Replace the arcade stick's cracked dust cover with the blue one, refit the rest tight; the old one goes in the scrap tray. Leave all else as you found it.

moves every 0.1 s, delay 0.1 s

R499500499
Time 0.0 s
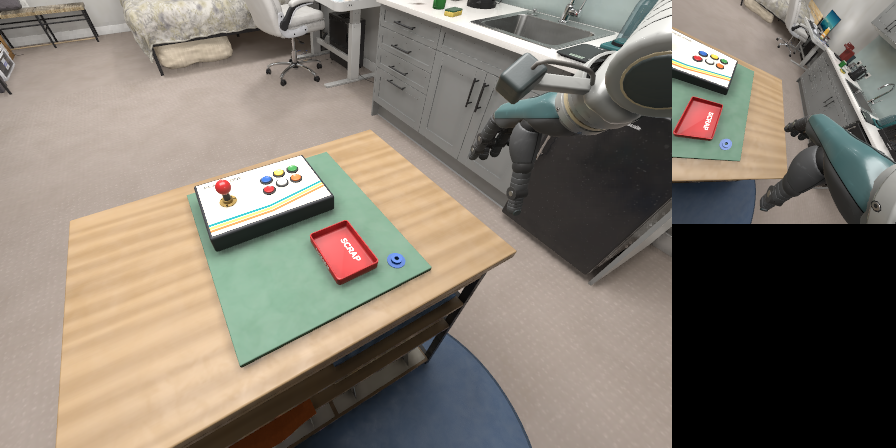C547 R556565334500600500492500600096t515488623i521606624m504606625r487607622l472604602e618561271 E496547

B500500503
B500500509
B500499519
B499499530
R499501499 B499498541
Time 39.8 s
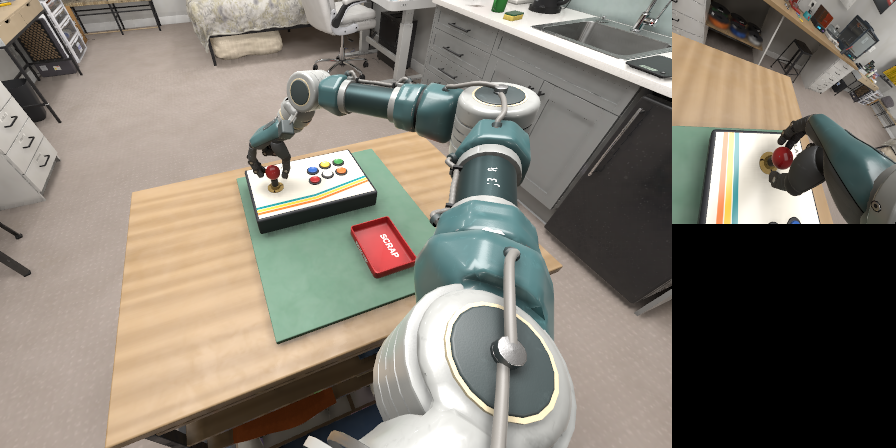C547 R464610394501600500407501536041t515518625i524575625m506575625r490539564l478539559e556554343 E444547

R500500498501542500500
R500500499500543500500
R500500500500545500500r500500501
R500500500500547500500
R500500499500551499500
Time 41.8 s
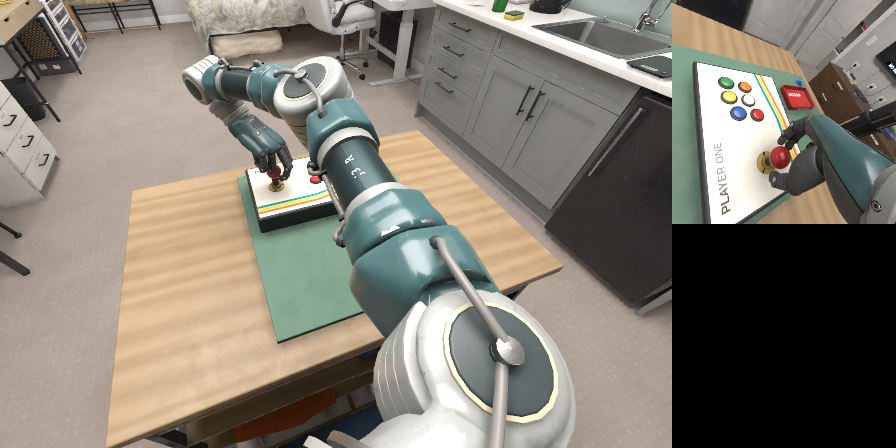C547 R464609394500600500591500459041t515518625i524575625m506575625r490540566l478540559e496548346 E444547

hold
Rt500506500i500495500m500496500
Rm500495500
Rt500506500i500495500m500495500
Rt500505500i500494500m500495500
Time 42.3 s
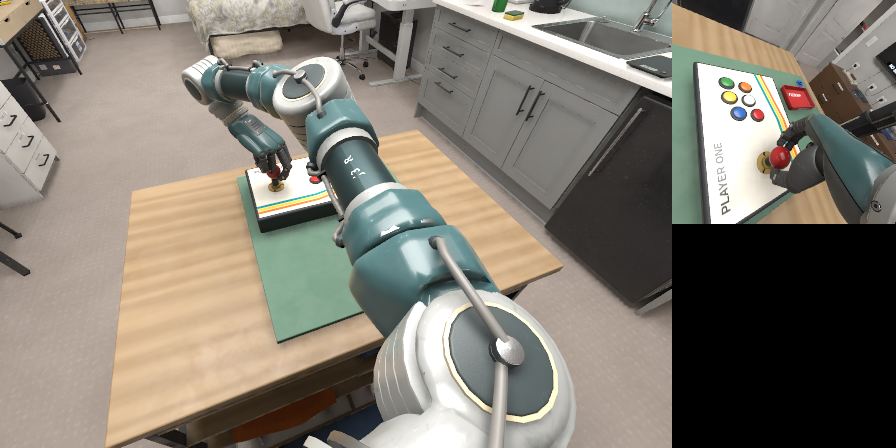C547 R464609394500600500591500459031t515523625i524570626m506570625r490540566l478540559e496548345 E444547

Rt500501500m500495500
Ri500499499m500495500
Rt500500499i499500499m500495500
Rt501507498i499496499m500499499
Rt501513497i499493499m500498498r500501498l501500498
Rt501510499i500494500m500499499r500500497
R501500498500492500500t501511498i499494499m500497499l501500497
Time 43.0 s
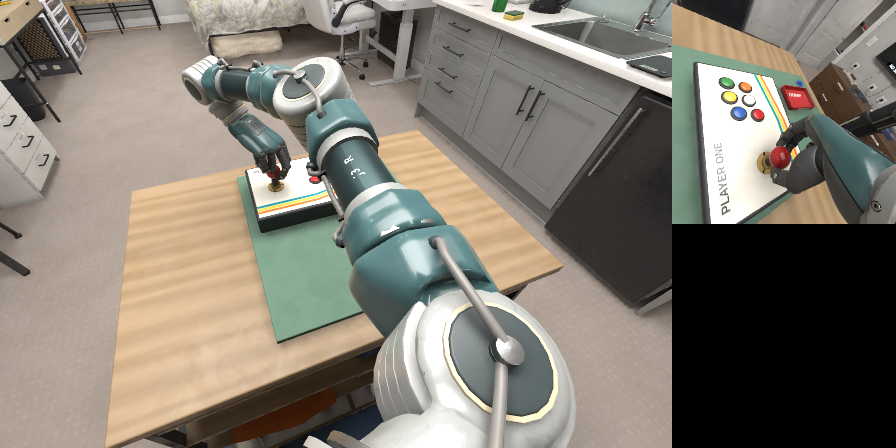C547 R464609394500600500591500459027t515525624i524568626m506567625r490540564l479540558e496548345 E444547

R501499498500472500500t501511498i499493499m500496499r500500497
R501498498500454500500t500512497i499492498m500495498r500500497l500500498
R501498498500445501500r500500497l500500498
R501498498501444501500t500513497i499491498r500500497l500500498e540482505
R501497498501444500500t500514497m500494498l500501498
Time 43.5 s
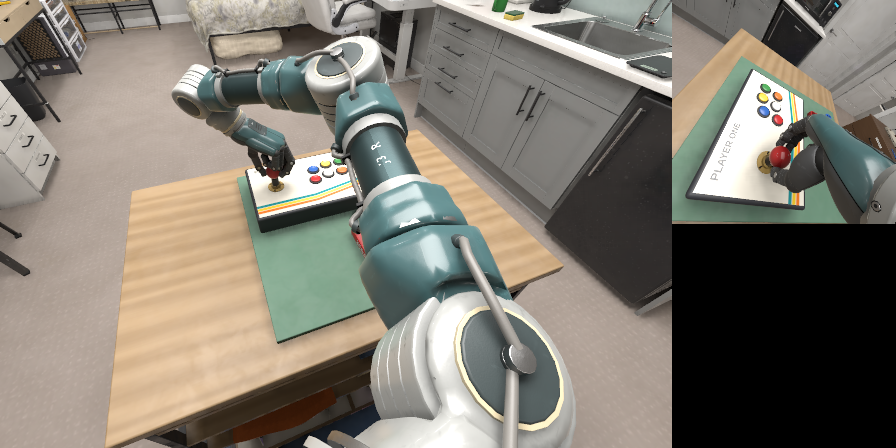C547 R464609394500600500592500538027t515525625i524568626m506566625r490540560l479540554e511541348 E444547

R500498498501444500500t501516496i498490497r500501497l500501498
R500498498500444500500l500501498e552505501
R500498498500444500500m500493498l500501498e556514499
R500498498500444500500r499501499
R499498498500444501500
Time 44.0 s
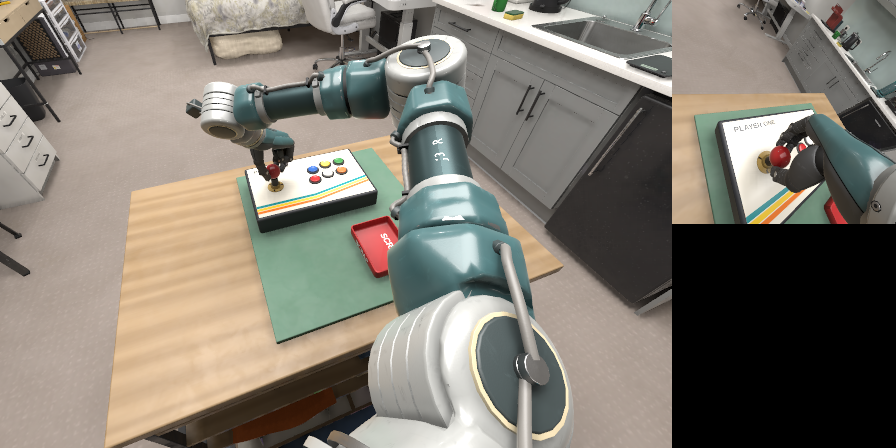C547 R464609394501600499530500595027t515526625i524568626m506567625r490541557l478541552e536544348 E444547

R499498497500444501500
R499498497500445501500t500514496r500502499
R499498497500447501500
R499498497500450501500
R499498497500454501500
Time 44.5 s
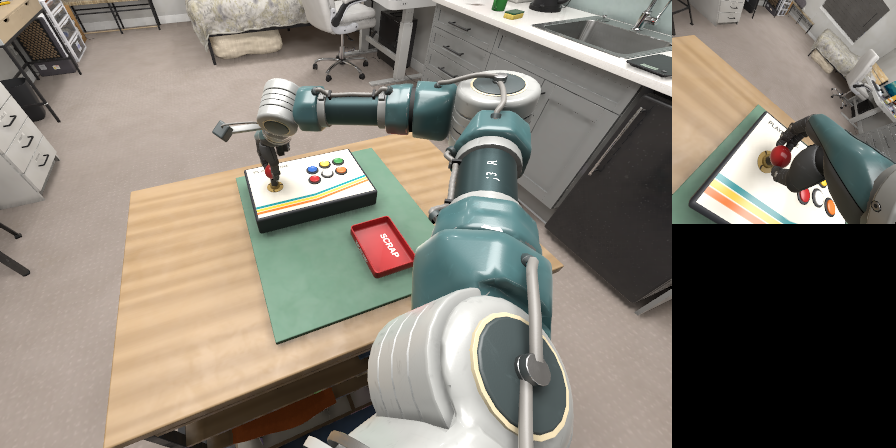C547 R464609394501600500442501581026t514527624i524569626m506568626r490543556l478542551e555551342 E444547

R499498496500457501500
R499498496499459501500
R500498496499460501500e492495502
R499497496499460501500e486494506
R500497497499458501500t504514497m500491497e478498509
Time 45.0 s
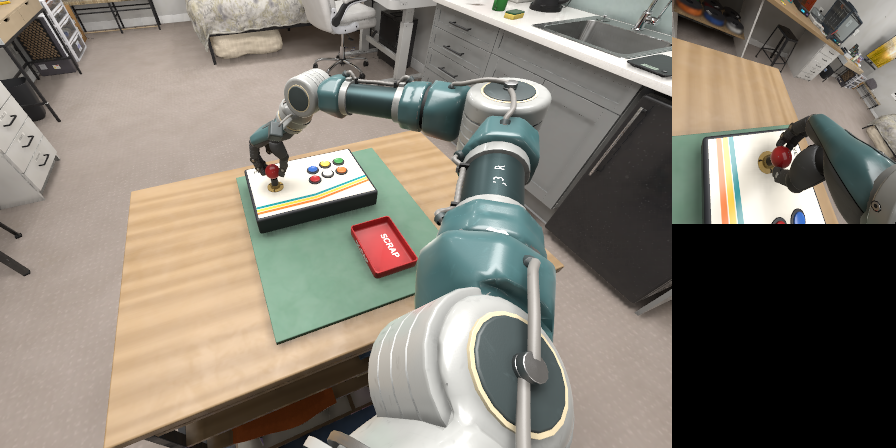C547 R464609394501600502403500524026t513526624i524568626m506568626r490543556l478542551e555551342 E444547

R500498496498454500500
R500498496498450500500
R499497496499446500500
R500497496499444500500
R500498496499443500500
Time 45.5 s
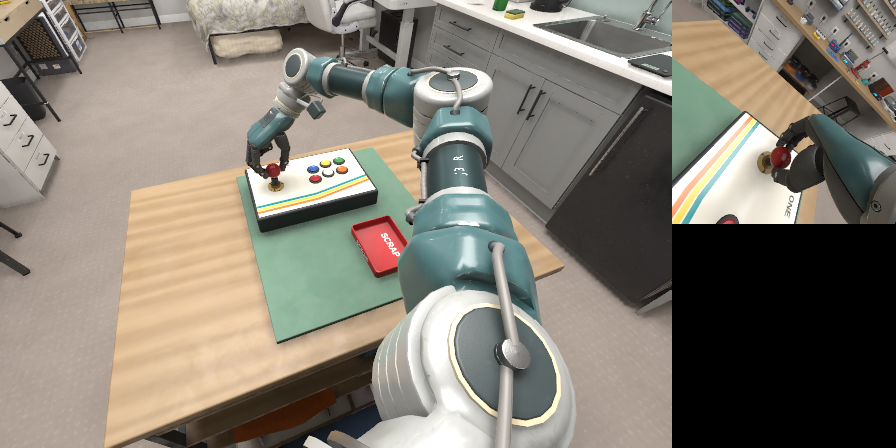C547 R464608394500600502419501442027t514525625i524568626m506567625r490543556l478542551e534551348 E444547

R500498495498449500500
R501497495498469500500
R501497495499488500500
Rt502517496i499492498m500494497
hold
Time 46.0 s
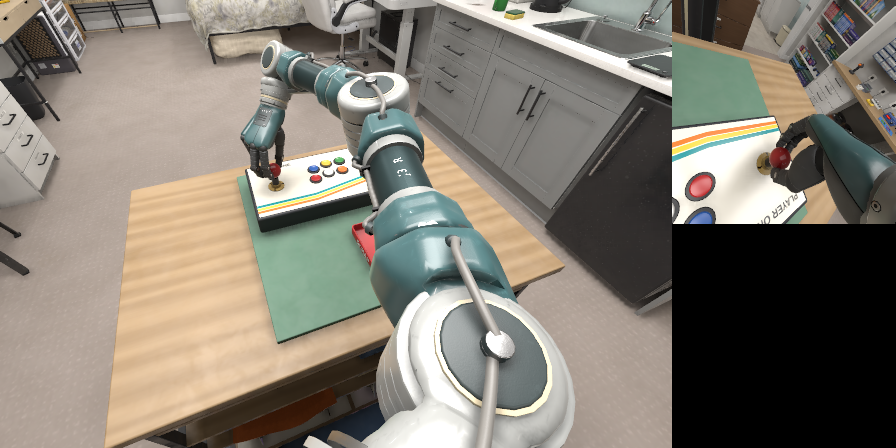C547 R464608394499600500454500411027t514524625i524566625m506566625r490543556l478542551e516553349 E444547

Rt503515496i499493498m500495497
R501498496t501507499i500497499m500497499
R501499496500502500500t500499500i500501500m500500501
R501500497500503500500t500499500m500501500
R502501497500505500500t500499500i500502500m500502500
R501502498500518499500t501499500i500503500m500502500
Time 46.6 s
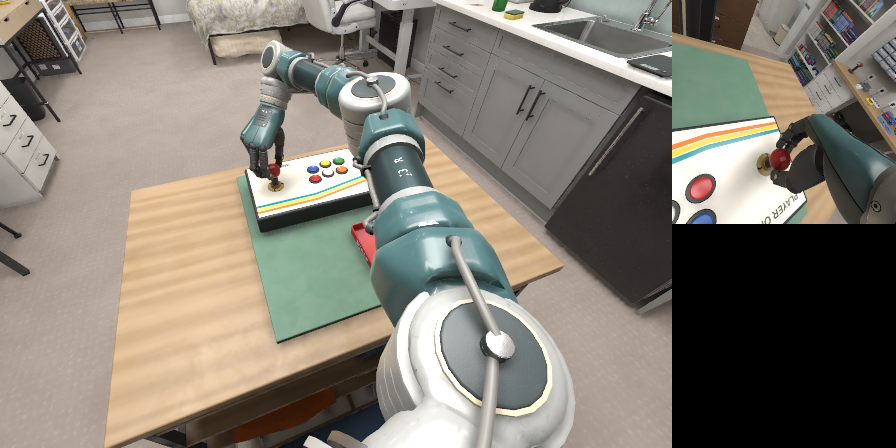C547 R464608394499600500452500412031t513522625i524568625m506567625r490543556l478542551e516553350 E444547

R501502498500538499500t501497500i500504500m500504500e549495500
R501501498500552500500t501495499i500506500m500507500r500499502l500499501
R502500497500556501500t501497499r500498506l501498505
R500500498500555501500t501499500r500499504l500499504
R499500498500552501500r500499503l500499503
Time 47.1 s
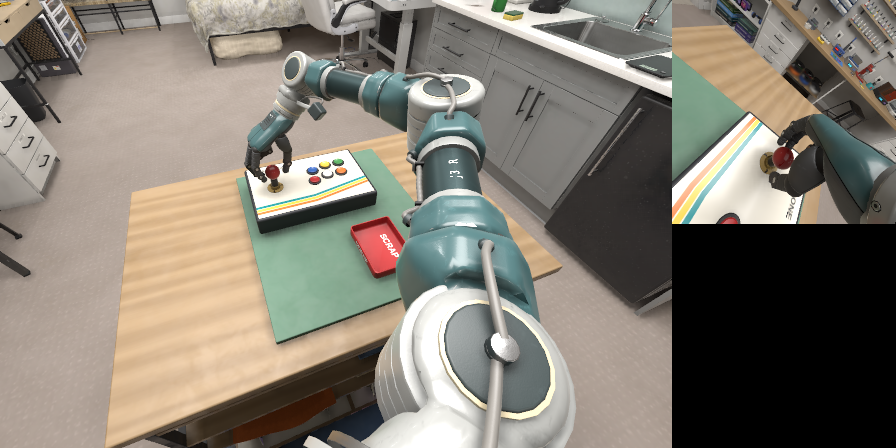C547 R464610394501600500404501472042t515518624i524574625m506574626r490541561l479540555e544553347 E444547

R498500498500549501500t500501500r500500502l500500502
R499500498500545501500
R500499498500543501500r500500502l501500502
R500500498500542500500r500500502
R500500499501542500500r500500502l500500502
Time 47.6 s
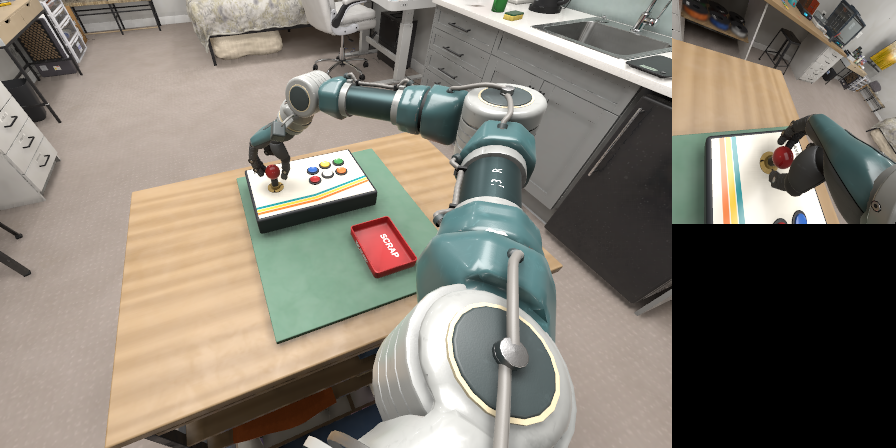C547 R464609394500600500415501553041t515519624i524574625m506575626r490541564l479539558e557554343 E444547

R500500499501543500500r500500502l500500502
R500500499500545500500
R500500499500547500500r500499501
R500500500500551500500r500499501
R500500500500554500500e462483511
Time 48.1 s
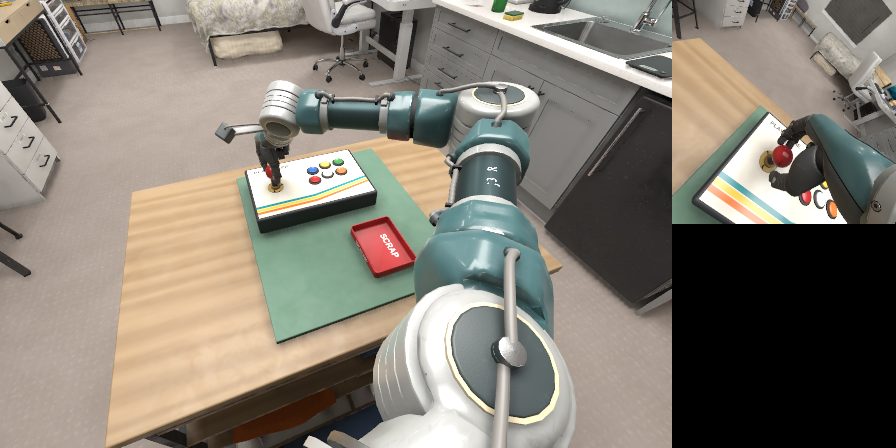C547 R464609394500600500471500596041t515519624i524574625m506575626r490540566l478539559e551553345 E444547

R500500499500556500500
R500498500501557499500
R501501498499557499500e447490508
R501501498499556499500
R501500498499556499500
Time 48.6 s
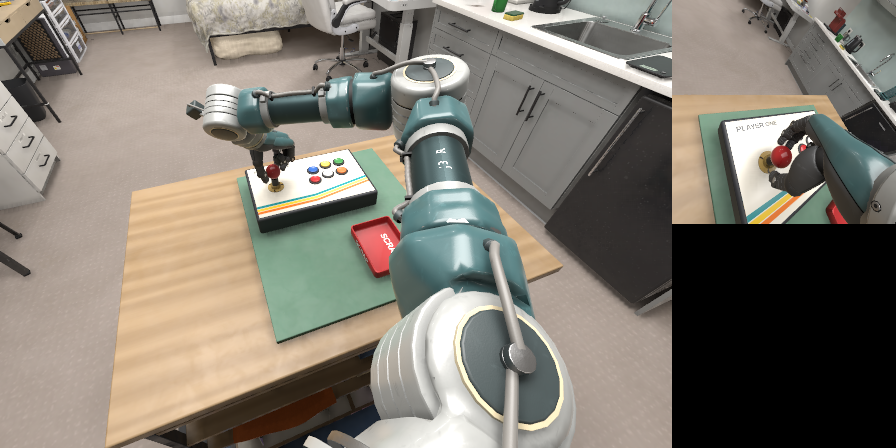C547 R464609394499600500561500579041t515519624i524574625m506575626r490540566l478539559e528547349 E444547

R501500498499557499500
R500500498499557499500e451505497
R500501498499556499500e452502494
R500501498500555500500e454502493
R501500498500555500500e454499490
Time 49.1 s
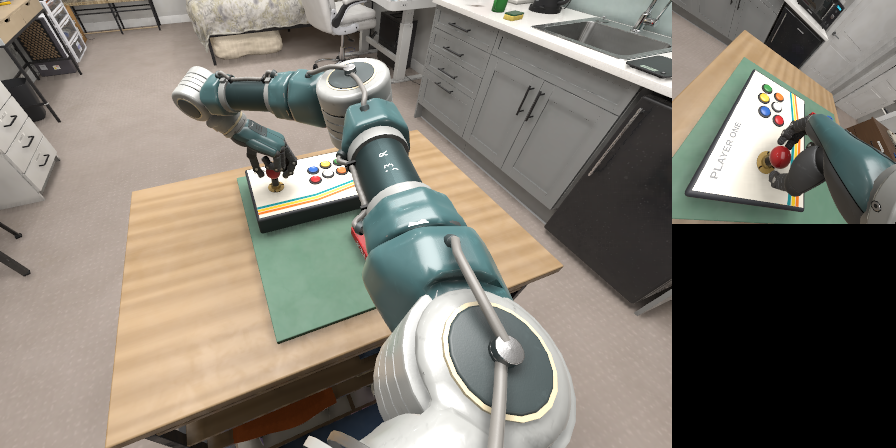C547 R464609394500600499600500494041t515519624i524574625m506575626r490540566l478539559e505549348 E444547

R501499498500540500500
R500498499501519500500e480497494
R501500498
hold
R501499498500500500500
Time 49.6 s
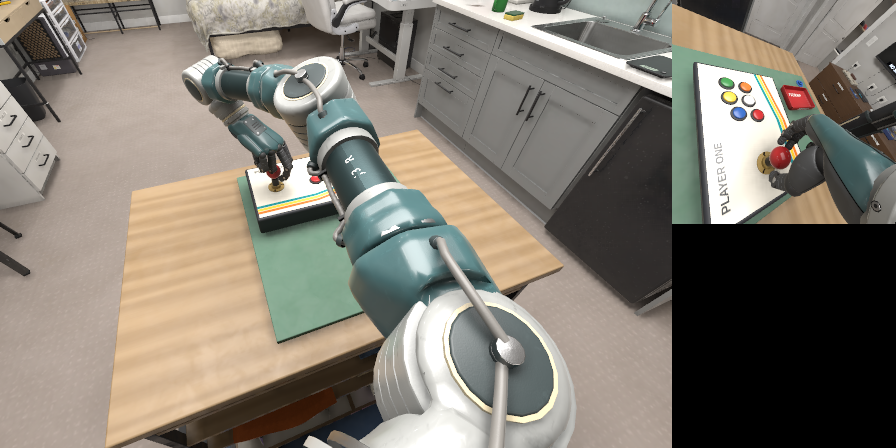C547 R464609394500600500591500459041t515519624i524574625m506575626r490540566l478539559e496548346 E444547

hold
hold
Rt500504500i500496500m500496500
Rt500505500i500495500m500495500
Rt500505500i500495500m500495500
Rt500504500i500495500m500495500
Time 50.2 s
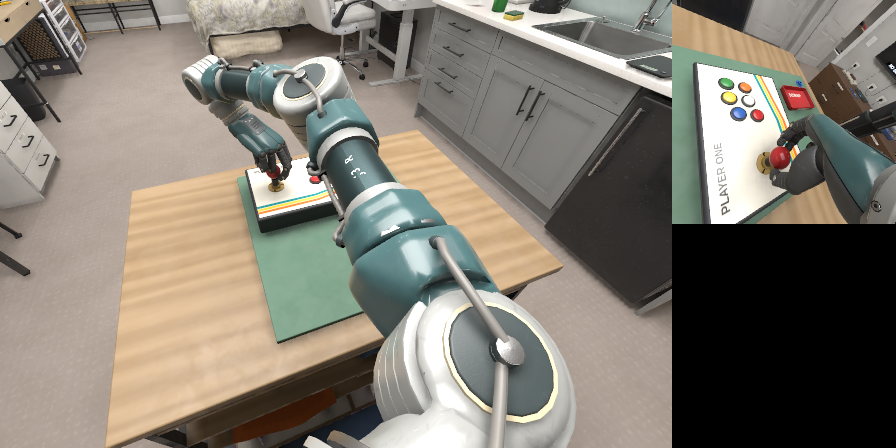C547 R464609394500600500591500459032t515522624i524570625m506570626r490540566l478539559e496548346 E444547

Rt500499500i500495500m500495500
Rt500499500i500495500m500495500
Ri499500500m500494500
Rt500505499i499498499m500499499
Rt501511498i499495499m500497498r500501498l501500498
R500501498t501513498i499494499r500500497
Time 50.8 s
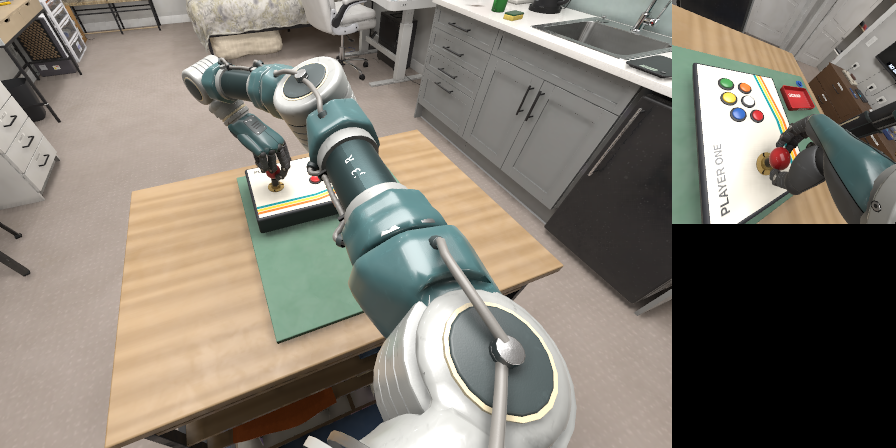C547 R464609394500600500591500459028t515523624i524567625m506566625r490540566l479539559e496548346 E444547

R500500498500494500500t501511498m500495498l501500497
R501499498500474500500i499493498r500500497
R501499498500455500500r500500497l500500498
R501498498500445501500t500510498m500494498r500500497l500500498e536478506
R500498498501444500500t500512497i499492498r500500497l500500498
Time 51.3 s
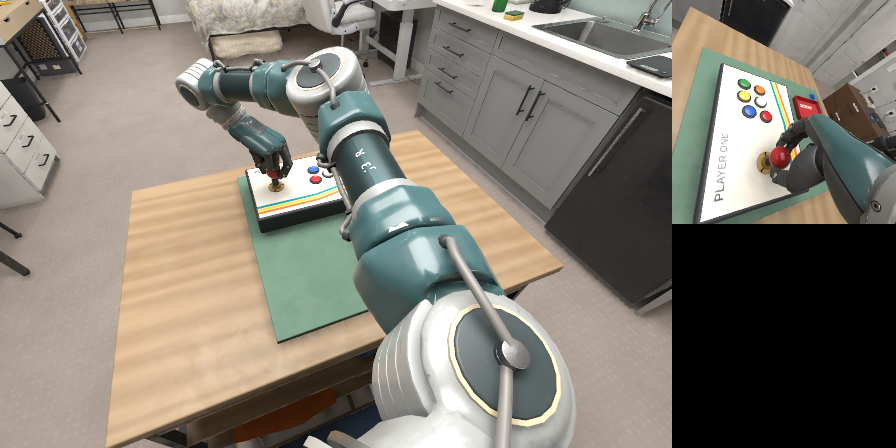C547 R464609394500600499600500508027t516524624i524567626m506566625r490540561l479540555e506542347 E444547

R500498498501444500500t500514497i499491498m500493498l500501498
R500498497500444500500r500501497l500501498
R499498498500444501500l500501498e551505502
R499499498500444501500m500493497l500501498e554514500
R499498498500444501500t499513497r499501499
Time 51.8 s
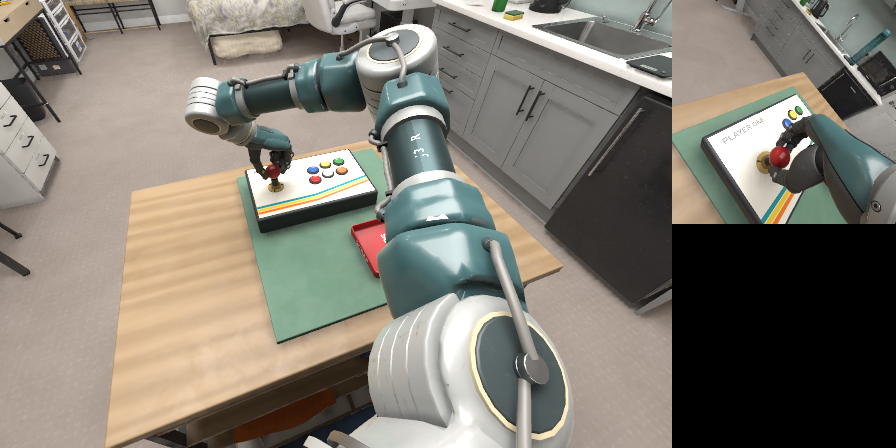C547 R464609394500600500558500582027t516525624i524568626m506566626r490541558l478541552e530542348 E444547

R499498497500444500500
R499498497501444500500
R499498497500444501500t500512497m500492497r500501499
R500498497500447501500
R500499497500450501500
